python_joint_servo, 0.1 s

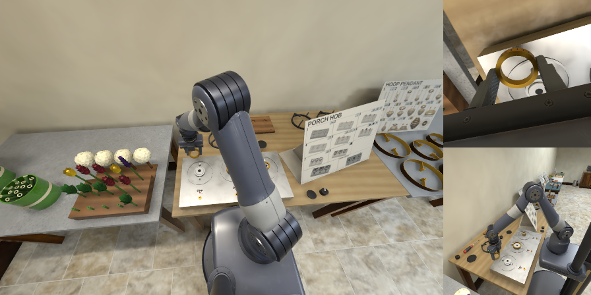R joints -32 46 84 0 50 32, 467 254 129, 0 0 -100, 0 -100 0, 56. Torso joints 581. Base. Camera 14 148 778, 59 -5 -81, -9 -100 0
arm.servo_j([-0.556, 0.799, 1.469, 0.003, 0.871, 0.551])
arm.gripper.move(0.056)
torso.move(0.581)
base.move(0.000, 0.000, 0.000)

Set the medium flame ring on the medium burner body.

arm.servo_j([-0.598, 0.689, 1.665, 0.005, 0.793, 0.591])
arm.gripper.move(0.046)
